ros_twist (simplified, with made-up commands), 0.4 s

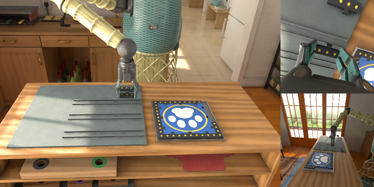R 661 -124 81, -1 0 -100, -8 100 0, 69. Base. Camera 1680 -42 725, -85 -2 -53, -3 100 2

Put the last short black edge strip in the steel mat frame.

twist: {linear: {x: 0.040, y: 0.208, z: 0.000}, angular: {x: 0.01, y: -0.02, z: 0.73}}
gripper: {position: 0.061}
cmd_vel: {linear: {x: 0.000, y: 0.000}, angular: {z: 0.000}}
